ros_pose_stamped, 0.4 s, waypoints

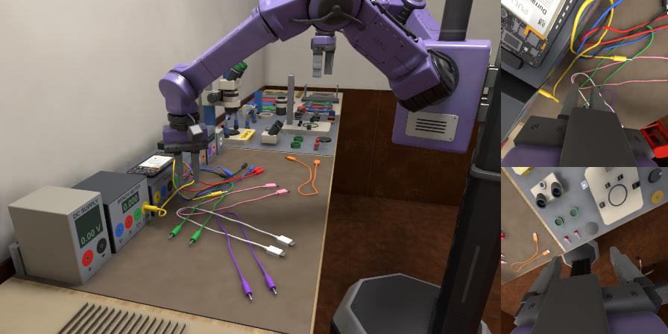R 447 -142 261, 0 0 -100, 0 -100 0, 94. L 493 532 88, 0 0 -100, -69 -72 0, 24. Base. Camera -35 1086 412, 50 -78 -37, -84 -54 0
right_pose: {position: {x: 0.4470, y: -0.1421, z: 0.2605}, orientation: {x: -1.000, y: 0.001, z: 0.001, w: 0.001}}
right_gripper: {position: 0.0936}
left_pose: {position: {x: 0.4927, y: 0.5321, z: 0.0876}, orientation: {x: 0.928, y: -0.373, z: 0.002, w: 0.001}}
left_gripper: {position: 0.0244}
base: {forward: 0.0000, left: 0.0000, turn_left: 0.000}

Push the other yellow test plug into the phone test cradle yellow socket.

right_pose: {position: {x: 0.4471, y: -0.1424, z: 0.2602}, orientation: {x: -1.000, y: 0.001, z: 0.001, w: 0.002}}
left_pose: {position: {x: 0.4903, y: 0.4682, z: 0.0856}, orientation: {x: 0.718, y: -0.696, z: -0.007, w: -0.004}}
base: {forward: 0.0001, left: 0.0000, turn_left: 0.000}
